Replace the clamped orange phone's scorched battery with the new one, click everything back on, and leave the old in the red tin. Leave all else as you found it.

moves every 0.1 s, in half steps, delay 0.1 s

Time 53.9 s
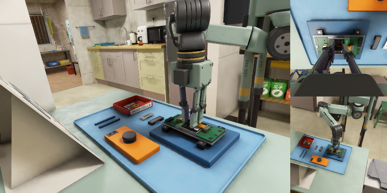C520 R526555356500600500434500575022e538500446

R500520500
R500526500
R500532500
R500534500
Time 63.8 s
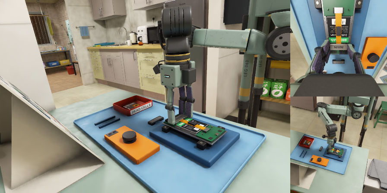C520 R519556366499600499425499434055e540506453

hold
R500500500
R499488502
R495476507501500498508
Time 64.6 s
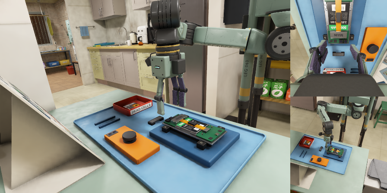C520 R511551376500600500425500434068e543504459

R447544560e515530531
R468556538e510528520
R486546516e506522513
R497526503
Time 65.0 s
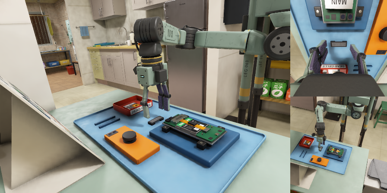C520 R503561385501600500425500434068e546510464

R500512500
hold
hold
hold
R500508500
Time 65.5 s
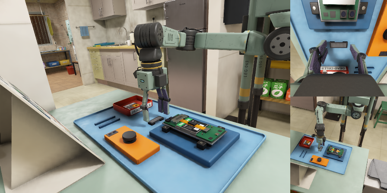C520 R503562385500600500425500434068e546511464

R500516500
R500518500
R500514500
R500508500
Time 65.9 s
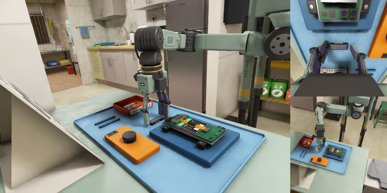C520 R503565385500600500425500434068e546513464

hold
hold
R500500500500498500481
hold
hold
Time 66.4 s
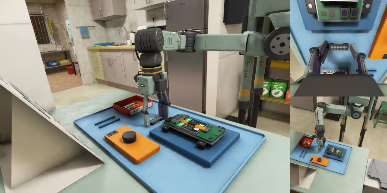C520 R503566385500600500425500434067e546513464

hold
hold
hold
hold
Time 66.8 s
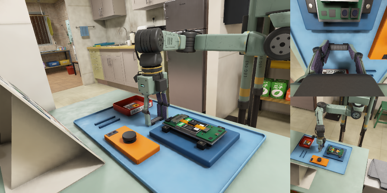C520 R503566385500600500425500434057e546513464

R500500500500500500490
hold
hold
hold
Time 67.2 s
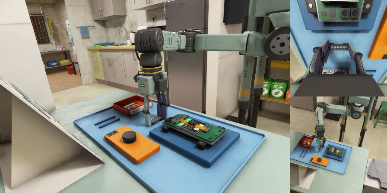C520 R503566385500600500425500434056e546513464

hold
R500488500
R501472496
R511450487
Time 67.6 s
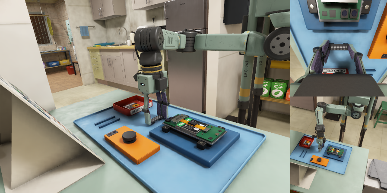C520 R503563384500600500425500434056e546512464

R524434472e494458485
R546434448
R563448429
R571466417e475474449
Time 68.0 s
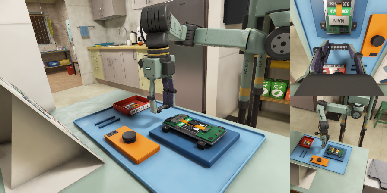C520 R512550374500600500425500434056e543504458

R575480412e475476445
R578494410e473486438
R574506415e475494438
R560518432e479498444
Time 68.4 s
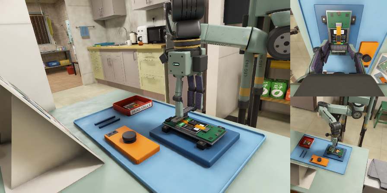C520 R526548358500600500425500434056e539501448

R545526450e485504459
R524526474
R505520491
R500510500
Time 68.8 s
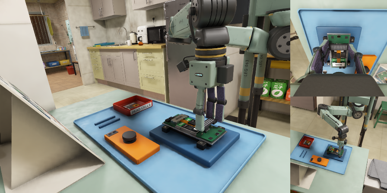C520 R534553349500600500425500434056e535502439

hold
hold
hold
R498504499
R498508499
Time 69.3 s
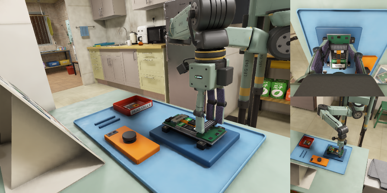C520 R534554349500600500425500434056e535502439

R500512500
R500514500
R500516500
R500518500
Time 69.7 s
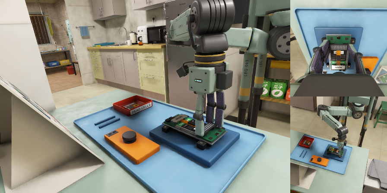C520 R534556349500600500425500434056e535504439

R500524500
R500530500
R500532500
hold
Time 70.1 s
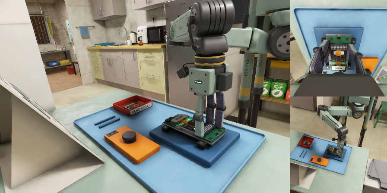C520 R534556349500600500425500434056e535504439

hold
R500514500
R500500500e502492501
R500496500
hold
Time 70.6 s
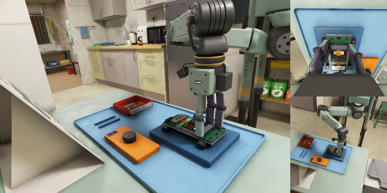C520 R534556349500600500425500434056e535504439

hold
R500500500
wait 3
R500500500500500500510
hold
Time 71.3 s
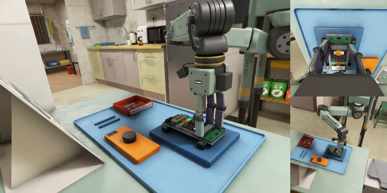C520 R534556349500600500425500434056e535503439

hold
hold
hold
hold
R500494500
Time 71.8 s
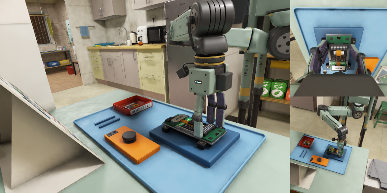C520 R534556349500600500425500434066e535503439

R500482500
R487470502500502500489
R458466505
R430472507500500500500
